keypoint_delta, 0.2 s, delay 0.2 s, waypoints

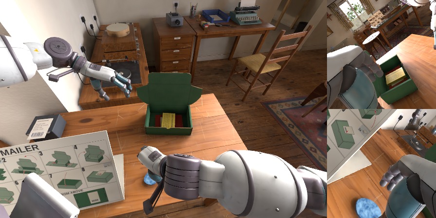R -45 572 192, -1 100 2, -60 -2 80, 79, tips 21 8 153, 30 107 155, 6 107 154. L -209 443 474, 26 97 0, -97 26 0, 82, tips 22 -6 153, 30 -109 155, 6 -109 155. Base. Head 29 48. Camera 1437, 0 75 66, 100 0 0

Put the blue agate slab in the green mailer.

R499527501497501502503501495t500500500i500500500m500500500 L501500500493501500502501499t500500500i500500500m500500500 B500500499 E499499
